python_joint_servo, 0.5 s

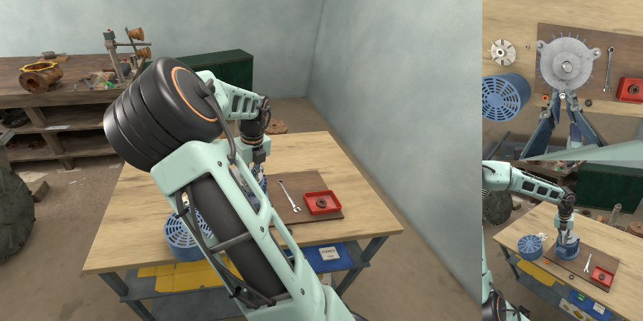R joints -51 43 -64 104 43 63 127, 506 37 174, -1 0 -100, 39 -92 0, 13. Torso joints 385. Base. Head -7 40. Camera 4 126 710, 76 -9 -65, -11 -99 0
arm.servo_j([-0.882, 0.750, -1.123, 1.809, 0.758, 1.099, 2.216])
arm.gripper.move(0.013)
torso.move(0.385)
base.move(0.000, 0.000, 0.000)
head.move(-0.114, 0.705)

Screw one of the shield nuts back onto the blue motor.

arm.servo_j([-0.885, 0.760, -1.134, 1.801, 0.763, 1.108, 2.271])
arm.gripper.move(0.027)
head.move(-0.113, 0.704)
